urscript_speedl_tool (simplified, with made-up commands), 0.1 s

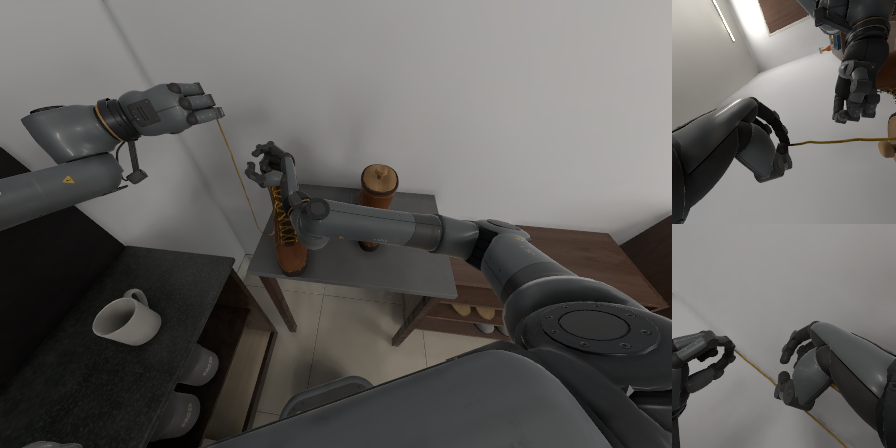R -194 293 441, -94 -20 26, 30 -23 92, 3, tips 17 32 108, 25 60 109, 6 44 75, -13 41 66. L -234 189 456, 47 20 86, -84 40 37, 0, tips 18 -39 107, 24 -50 109, 6 -44 66, -13 -42 58. Base. Camera 629, 0 76 65, 100 0 0

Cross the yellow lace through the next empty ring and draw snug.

right: speedl(in_tool([0.002, 0.001, 0.059, 0.00, 0.00, 0.00]), a=5)
right: rq_move(247)
right: set_thumb([0.000, 0.000, 0.000])
right: set_index([0.000, 0.000, 0.000])
right: set_middle([0.000, 0.000, 0.000])
right: set_ring([0.000, 0.000, 0.000])
left: speedl(in_tool([0.000, 0.000, 0.000, 0.00, 0.00, 0.00]), a=5)
left: rq_move(255)
left: set_thumb([0.000, 0.000, 0.000])
left: set_index([0.000, 0.000, 0.000])
left: set_middle([0.000, 0.000, 0.000])
left: set_ring([0.000, 0.000, 0.000])
set_base([0.000, 0.000, 0.00])
